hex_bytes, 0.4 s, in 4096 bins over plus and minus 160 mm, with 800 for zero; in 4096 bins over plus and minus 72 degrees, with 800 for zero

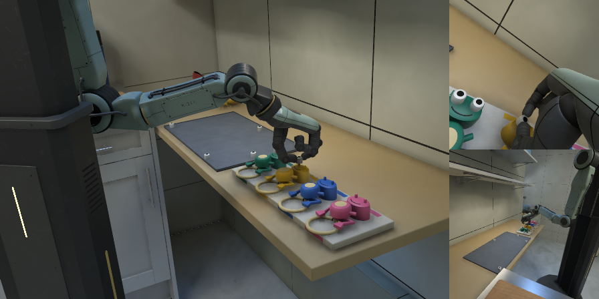R 153 434 1005, 8 100 -1, 97 -7 23, 3, tips 23 40 128, 24 70 130, 8 53 76, -13 51 68. Base. Camera 493, -3 36 93, 100 8 0

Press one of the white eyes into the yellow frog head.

8077F2874800800800FFF80080080080B7F17F080080C7F37F380C7F4800800800
